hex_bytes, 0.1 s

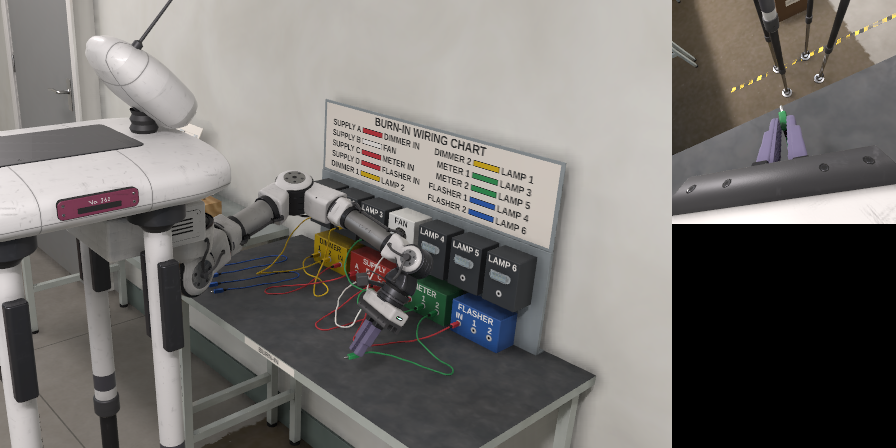R 78 820 1418, -51 81 -27, -48 -1 88, 10. Camera 922, 1 35 94, 100 -4 0

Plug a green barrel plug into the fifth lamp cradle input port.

7E07937D69088036B5FFF
